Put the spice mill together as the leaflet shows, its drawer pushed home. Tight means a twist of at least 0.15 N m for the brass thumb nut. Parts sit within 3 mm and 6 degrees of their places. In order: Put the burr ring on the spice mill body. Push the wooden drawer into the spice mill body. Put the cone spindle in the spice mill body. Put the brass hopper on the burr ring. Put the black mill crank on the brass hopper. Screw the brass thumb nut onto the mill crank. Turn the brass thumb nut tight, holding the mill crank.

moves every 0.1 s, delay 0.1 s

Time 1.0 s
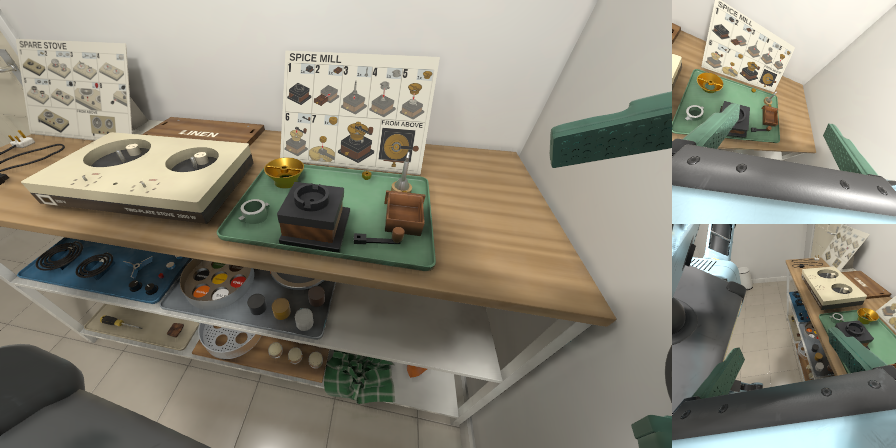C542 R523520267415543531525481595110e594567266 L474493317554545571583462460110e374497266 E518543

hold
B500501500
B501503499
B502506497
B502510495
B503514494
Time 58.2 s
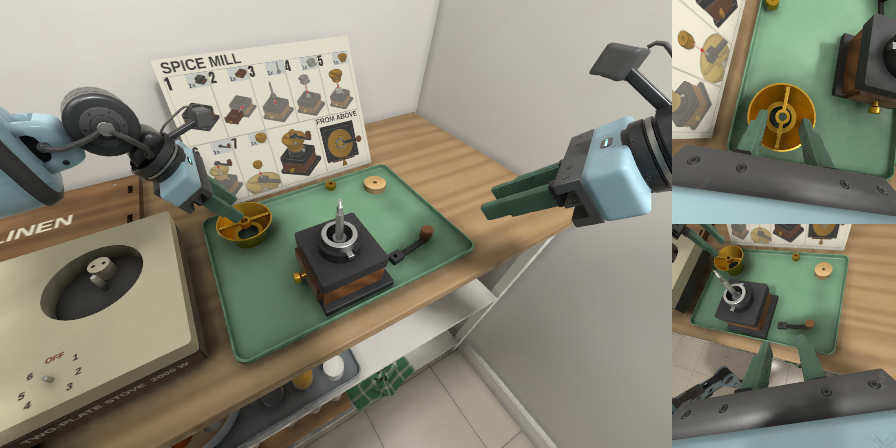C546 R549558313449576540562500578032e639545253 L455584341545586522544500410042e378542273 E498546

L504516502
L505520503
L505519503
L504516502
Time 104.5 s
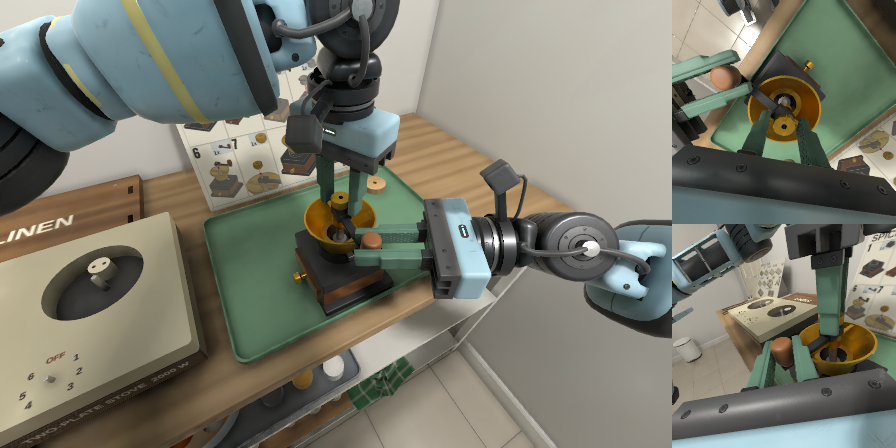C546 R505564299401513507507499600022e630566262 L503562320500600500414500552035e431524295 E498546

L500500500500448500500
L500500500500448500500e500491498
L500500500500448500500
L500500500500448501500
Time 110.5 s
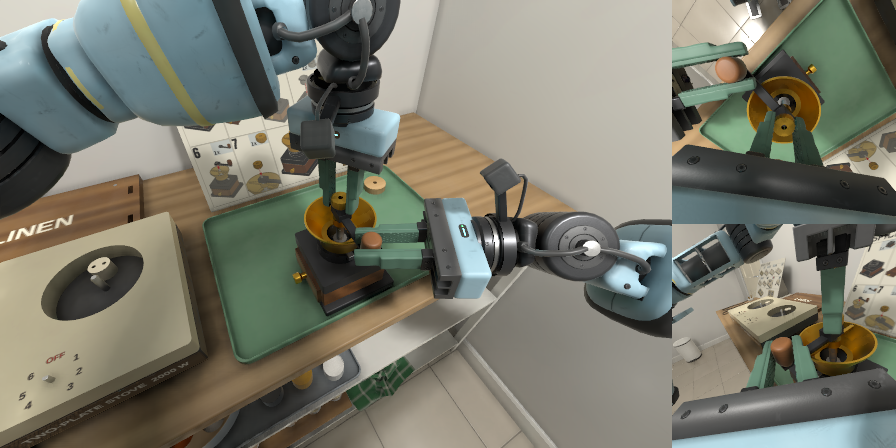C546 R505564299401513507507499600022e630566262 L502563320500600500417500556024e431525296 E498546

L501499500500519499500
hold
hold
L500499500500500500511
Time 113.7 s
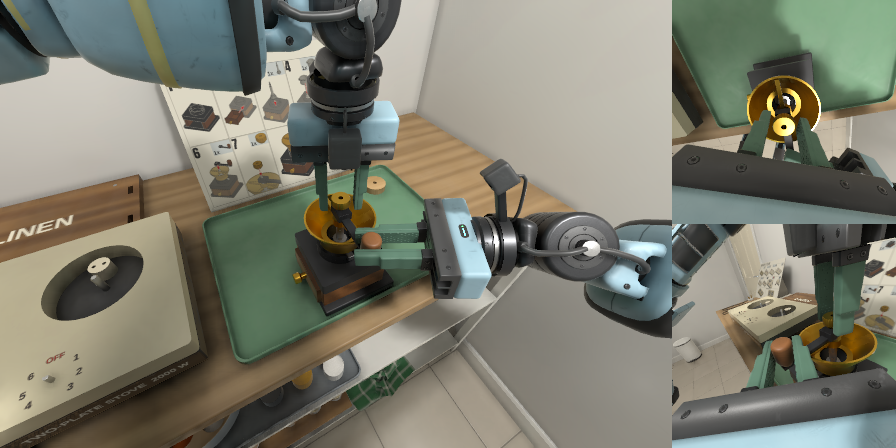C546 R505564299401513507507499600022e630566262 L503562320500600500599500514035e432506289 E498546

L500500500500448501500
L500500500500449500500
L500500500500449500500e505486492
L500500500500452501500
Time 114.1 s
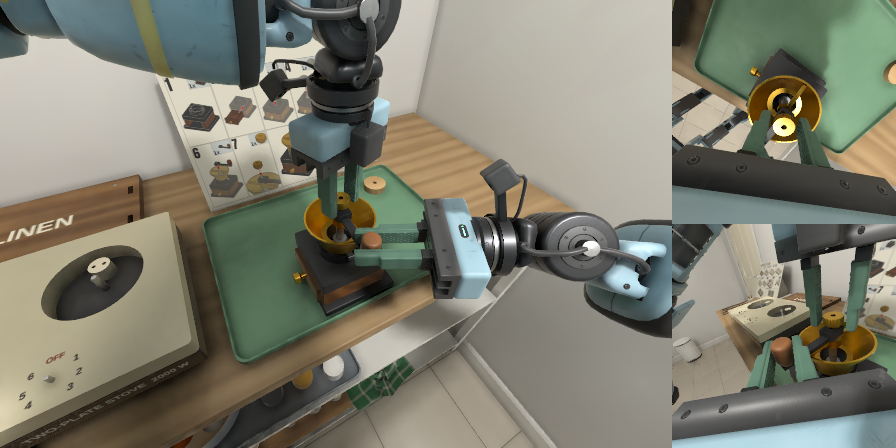C546 R505564299401513507507499600022e630566262 L503562320500600500560500580035e433502287 E498546

L500499500500470501500
L500500500500489500500
hold
L499500500500500500479
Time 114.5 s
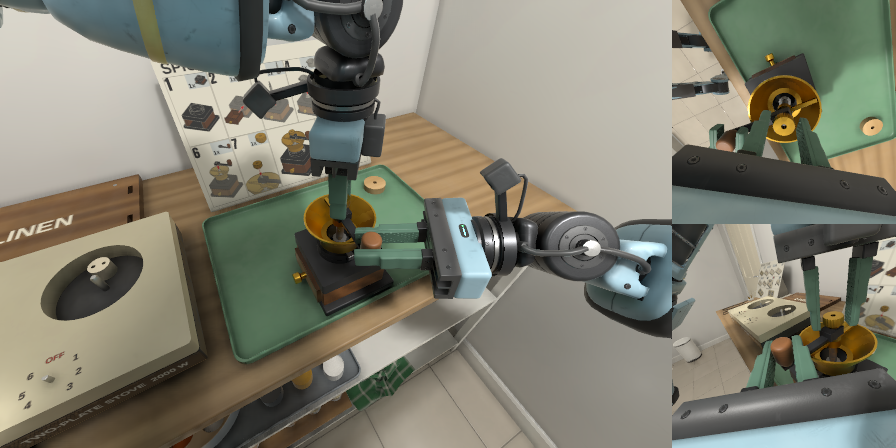C546 R505564299401513507507499600022e630566262 L503562319500600500518500598035e435497284 E498546

hold
hold
hold
L500500500500504500500
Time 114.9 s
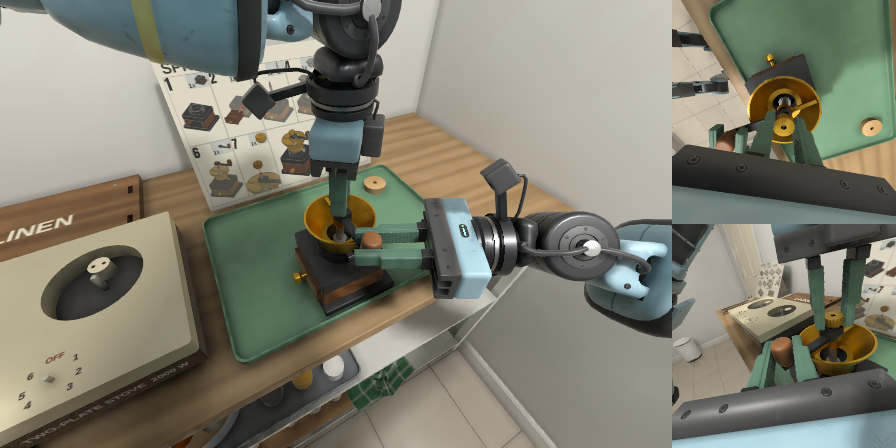C546 R505564299401513507507499600022e630566262 L502562320500600500518500598024e435497284 E498546

L500500500500522500500
L501500500500542500500
L501500500500550499500
L500500500500551499500
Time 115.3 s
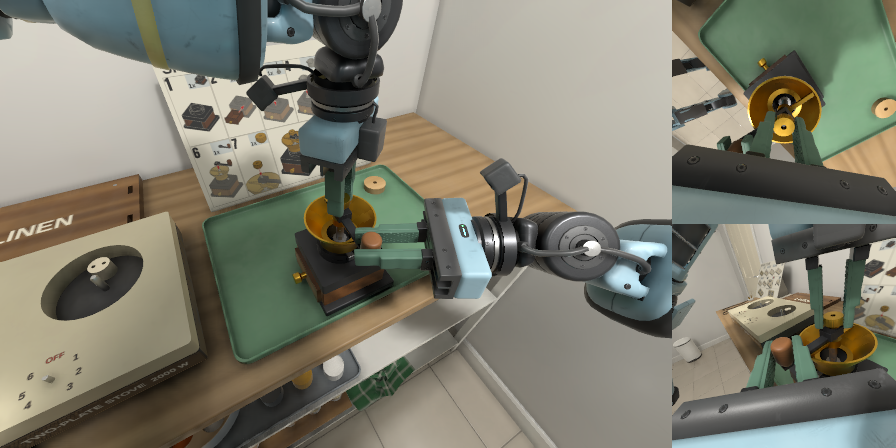C546 R505564299401513507507499600022e630566262 L502562320499600500549500587024e434500286 E498546

L500500500500552499500
L500500500500552499500
L501500500499552499500e497509504
L501499500499552499500
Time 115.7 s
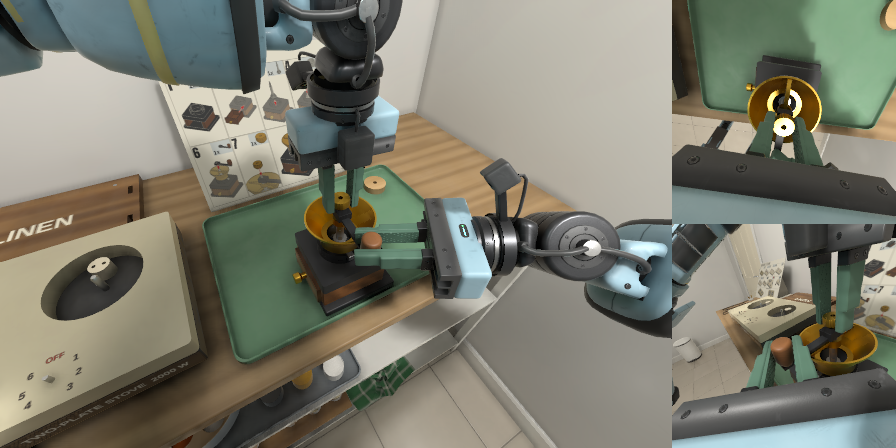C546 R505564299401513507507499600022e630566263 L502562320500600500596500528024e432506289 E498546

L501499500500551499500
L501499500500551499500
L501499500500552499500
L501499500499552499500
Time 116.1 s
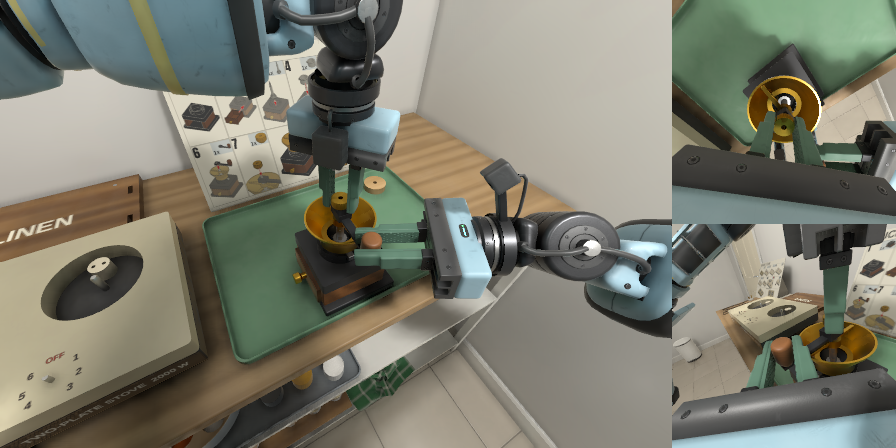C546 R505564299401513507507499600022e630566262 L502562320499600500588501452024e432510291 E498546

L500499500499551499500
L500499499499551499500e498506502
L500499499499552499500
L500499499499552499500
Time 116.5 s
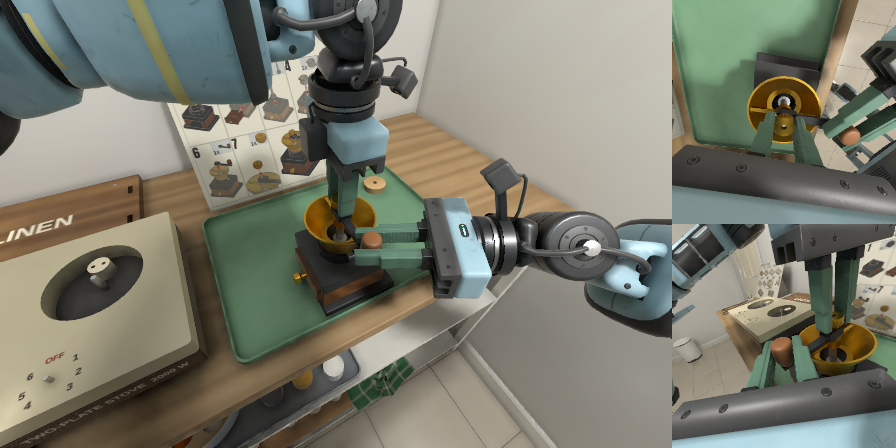C546 R505564299401513507507499600022e630566262 L502562320499600500528501404024e431514293 E498546

L500499500499552499500
L500499500499552499500
L500499500499552500500
L500499500500551500500
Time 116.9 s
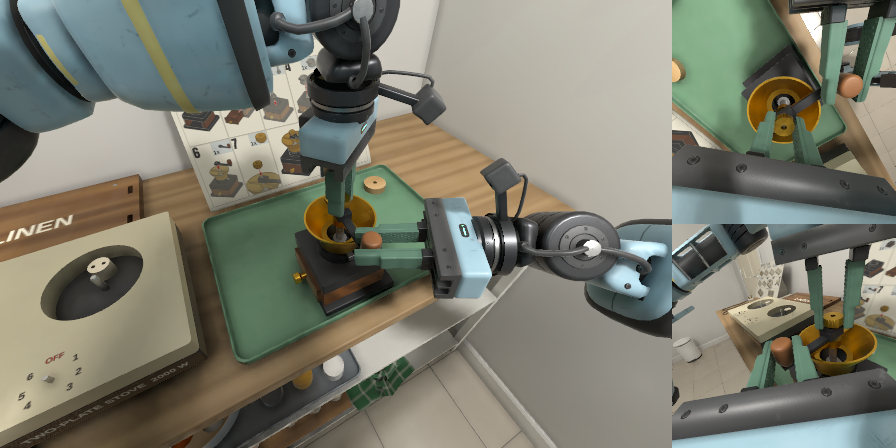C546 R505564299401513507507499600022e630566262 L503562319500600500452500413024e431518294 E498546

L500499500500551500500e500504501
L500499500500552499500
L501499500499552499500
L501499500499552500500
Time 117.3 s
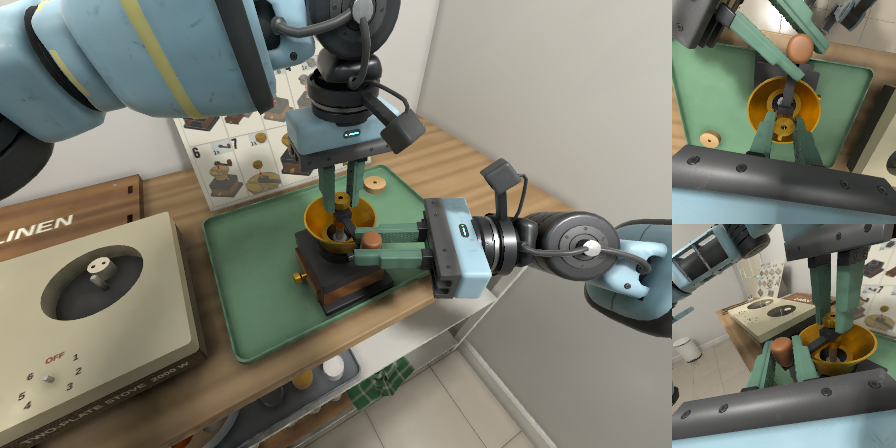C546 R505564299401513507507499600022e630566262 L502562319500600500404500472024e431521295 E498546

L501499500500552499500
L501499500500552499500
L500499500500552499500e501502501
L501499500500548499500
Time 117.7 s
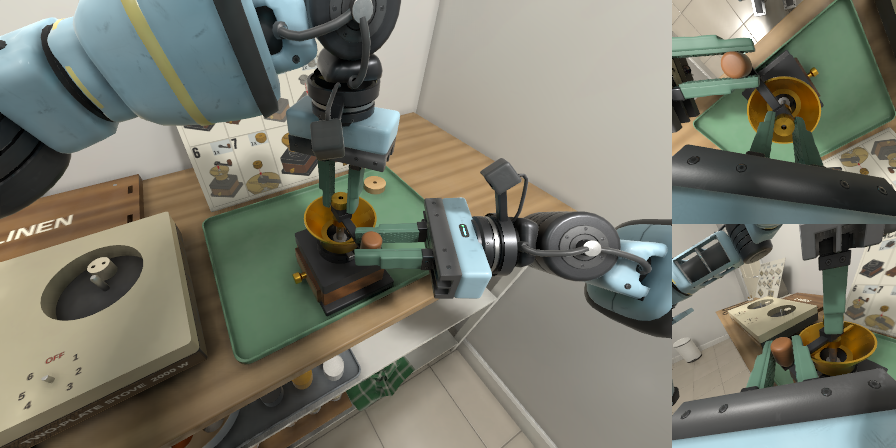C546 R505563299401513507507499600022e630566262 L502562320499600500412500548024e432525296 E498546

L501499500499530499500
hold
hold
hold
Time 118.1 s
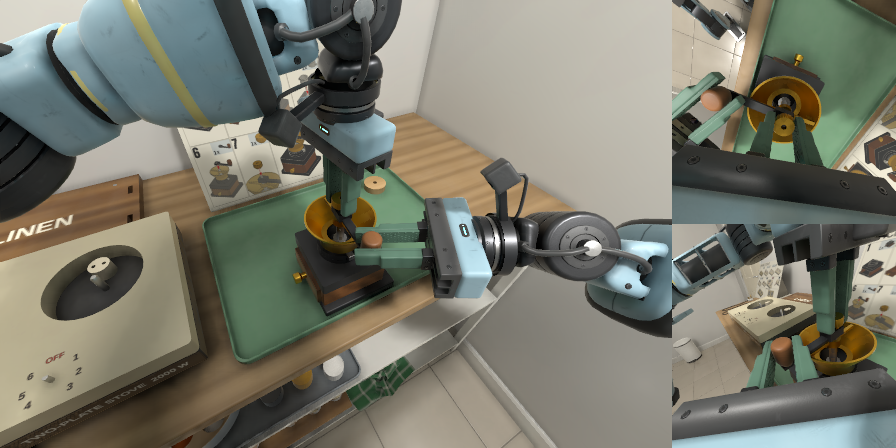C546 R505563299401513507507499600022e630565262 L503562320499600500443500582024e432525296 E498546

L500499500500500499511
hold
hold
L500500500
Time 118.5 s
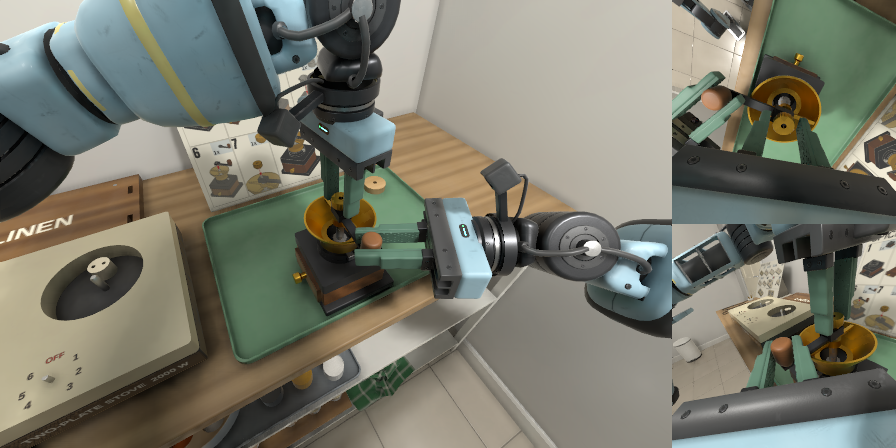C546 R505564299401513507507499600022e630566262 L503562320500600501443500582035e431525296 E498546

L500500500499488500500
L500500500500468500500
L500500500500454500500
L500500500500449500500
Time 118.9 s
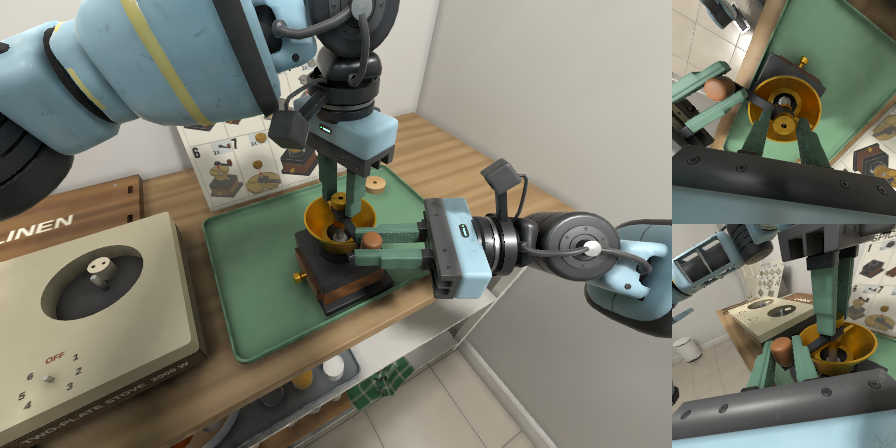C546 R505564299401513507507499600022e630566262 L503562320500600500426500567035e431525296 E498546

L500501500500448500500
L500501500500448500500e498493498
L499500500500448500500
L500499500500448500500
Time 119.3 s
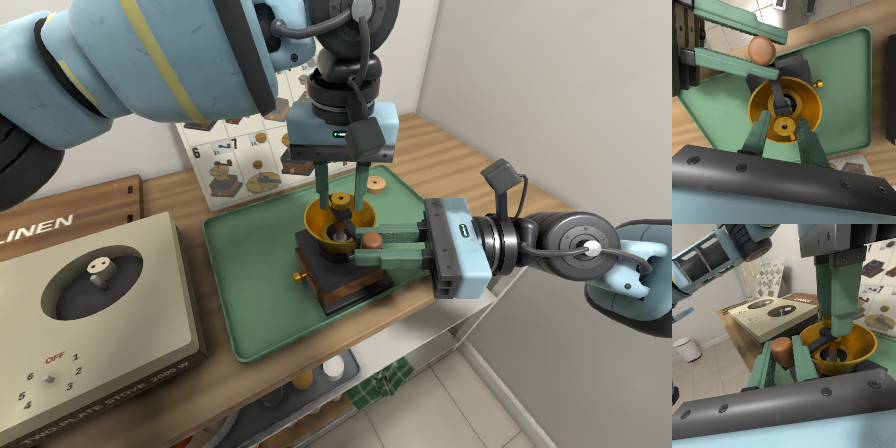C546 R505564299401513507507499600022e630566262 L503562320500600500400500496035e431522295 E498546

L500500500499449500500
L500500500499449500500e499490497
L500500500500448501500
L500500500500448501500
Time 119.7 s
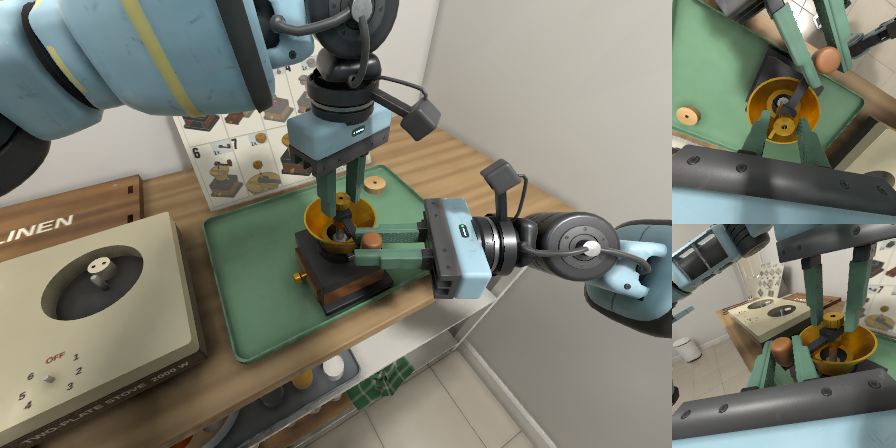C546 R505564299401513507507499600022e630566262 L503562319501600499432500427035e431519294 E498546

L500500500500448500500
L499500501500448500500
L500500500500449500500
L500500500500449501500
